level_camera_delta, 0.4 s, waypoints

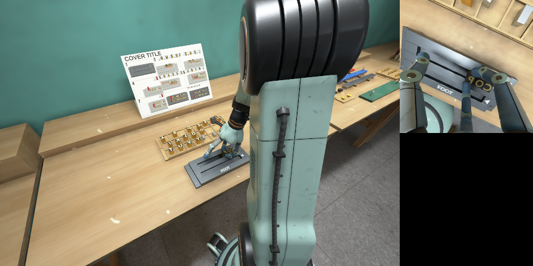R 99 538 447, -20 98 -3, 91 19 37, 64, tips 0 -82 147, 17 9 148, -16 9 147. Base. Camera 577, 0 69 72, 100 0 0

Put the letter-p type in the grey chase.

R500501500500500500505t500500500i504502500m496502499
